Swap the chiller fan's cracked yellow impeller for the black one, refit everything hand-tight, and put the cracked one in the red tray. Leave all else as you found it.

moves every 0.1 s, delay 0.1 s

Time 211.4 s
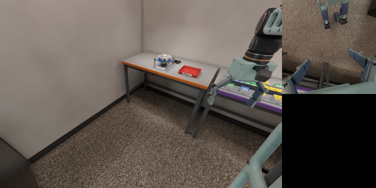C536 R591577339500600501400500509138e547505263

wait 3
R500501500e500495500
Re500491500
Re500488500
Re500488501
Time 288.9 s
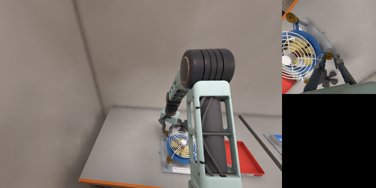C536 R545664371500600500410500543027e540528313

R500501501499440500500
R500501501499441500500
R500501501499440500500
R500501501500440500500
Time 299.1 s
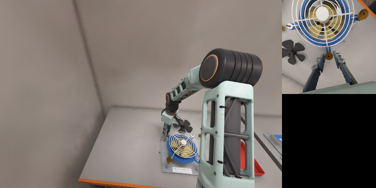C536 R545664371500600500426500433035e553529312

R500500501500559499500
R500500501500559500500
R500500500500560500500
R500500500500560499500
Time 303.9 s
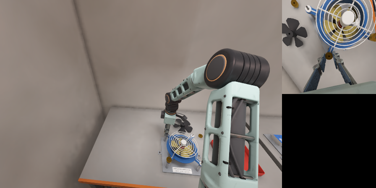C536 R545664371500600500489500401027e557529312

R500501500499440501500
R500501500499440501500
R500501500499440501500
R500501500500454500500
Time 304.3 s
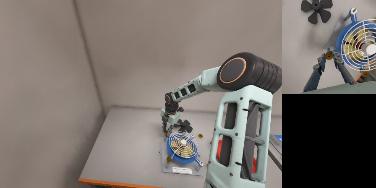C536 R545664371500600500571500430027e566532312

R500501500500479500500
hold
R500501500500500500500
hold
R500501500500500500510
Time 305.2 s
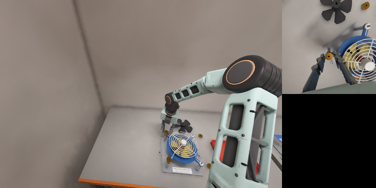C536 R545664371500600500589500455035e570534312

R500500500500537500500
R500499500500554500500
R500499500500559500500
R500500500500559500500
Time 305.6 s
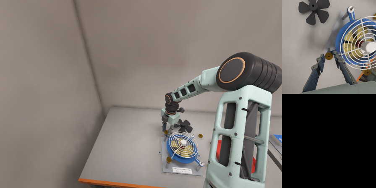C536 R545664371500600500549500413035e565532312

R500500500500560500500
R500500500500560499500
R500500500500560499500
R500500500500559500500
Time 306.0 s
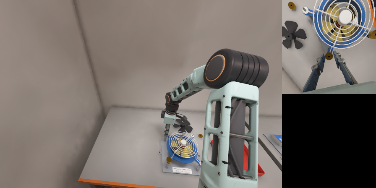C536 R545664371500600500462500408035e556530312

R500500500500559500500
R500500500500559499500
R499500500500559499500
R500500500500560500500
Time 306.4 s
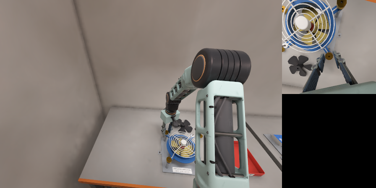C536 R545664371500600500404500472035e547528313

R500500500500559500500
R500500500500559499500
R500500500500559499500
R500500500500559499500
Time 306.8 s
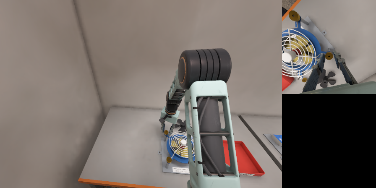C536 R545664371500600500418500558035e538528313

R500500500501559500500
R500500500501559500500
R500500499500560499500
R500500500500560499500
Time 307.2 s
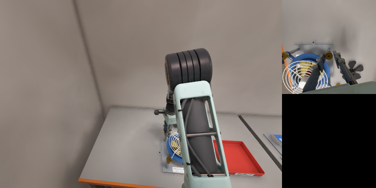C536 R545664371500600500494500600035e530529313

R499500501500560500500
R500500500500559500500
R501500500500559499500
R500500500500560499500
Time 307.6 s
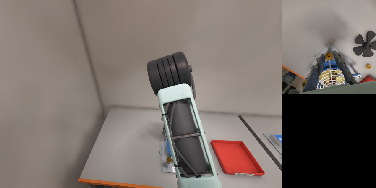C536 R545664371500600500575500567035e520532314

R500500500500559499500
R500500500500559500500
R500500500501559500500
R500501499500545499485
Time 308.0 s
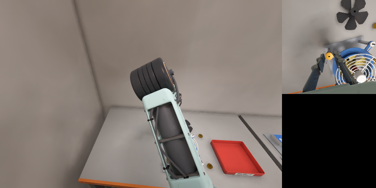C536 R545664371499600500599500484035e511537314

R500500499500522499500
R500500500500506500500
hold
hold
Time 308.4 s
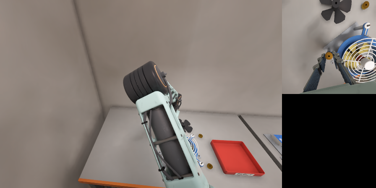C536 R545664371500600500589500454027e506539314

R500500501500500500492
R500500500500487500500
R500500500500464500500
R500500500500447500500
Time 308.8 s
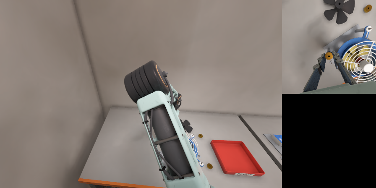C536 R545664371500600500595500468027e507539314

R500500500500442500500
R500500500500442501500e518492499
R500500500499442501500
R500500500499441500500
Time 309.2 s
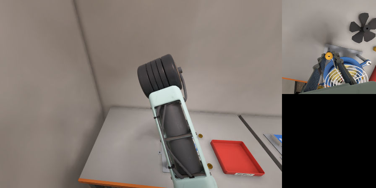C536 R545663371500600500586500551027e515534314

R500500500499442501500
R500500500499442501500
R500500500499443501500
R500500500499442501500
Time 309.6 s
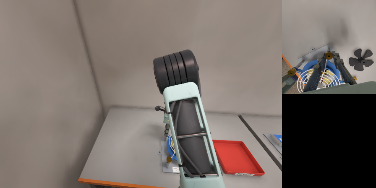C536 R545663371501600500516500599027e523531313

R500500500499442501500
R500500500499442501500
R500500500499443500500
R500500500499442500500
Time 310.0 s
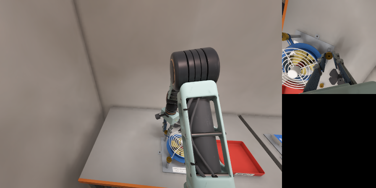C536 R545663371500600501435499576027e533529313

R500500500498442500500
R500500500499442500500
R500501500499442500500
R500501500499442500500
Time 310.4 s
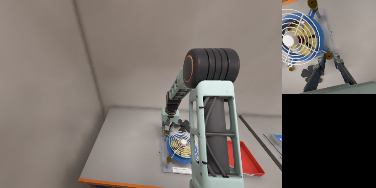C536 R545663371500600500400500499027e541528312

R500501499499441500500
R500501499499443500500
R501501500499443501500
R501501500499442501500
